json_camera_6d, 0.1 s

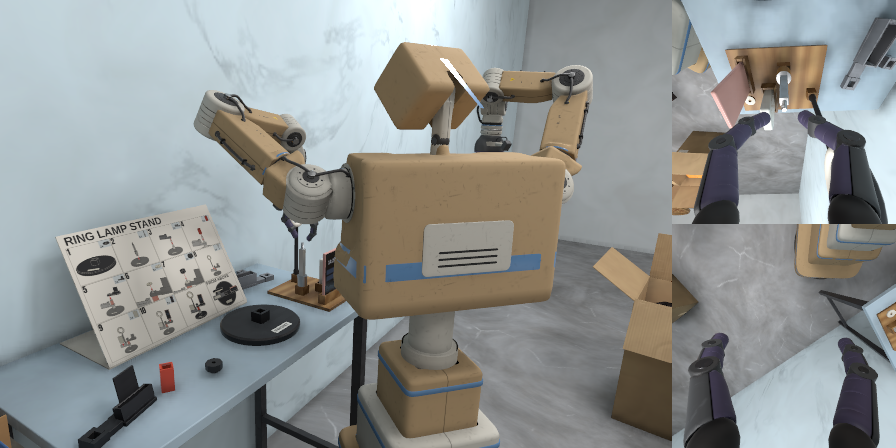R 447 -117 1410, -3 97 25, -96 4 -27, 126, tips 0 -74 146, 0 74 147. L -97 31 1338, 11 89 44, -85 -15 51, 32, tips 0 25 146, 0 -24 147. Base. Camera 555, 3 -97 -25
{"right": {"position": [0.447, -0.117, 1.410], "rotation": [0.274, 0.247, -0.929, -0.961, 0.042, -0.273], "gripper": 0.126, "thumb": [0.000, -0.074, 0.146], "index": [0.000, 0.074, 0.147]}, "left": {"position": [-0.097, 0.031, 1.338], "rotation": [-0.520, 0.427, -0.740, -0.848, -0.150, 0.509], "gripper": 0.032, "thumb": [0.000, 0.025, 0.146], "index": [0.000, -0.024, 0.147]}, "base": [0.000, 0.000, 0.000]}

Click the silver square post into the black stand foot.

{"right": {"position": [0.447, -0.117, 1.410], "rotation": [0.274, 0.248, -0.929, -0.961, 0.042, -0.272], "gripper": 0.126, "thumb": [0.000, -0.074, 0.146], "index": [0.000, 0.074, 0.147]}, "left": {"position": [-0.097, 0.037, 1.340], "rotation": [-0.520, 0.426, -0.740, -0.847, -0.150, 0.509], "gripper": 0.032, "thumb": [0.000, 0.025, 0.146], "index": [0.000, -0.024, 0.147]}, "base": [0.000, 0.000, 0.000]}
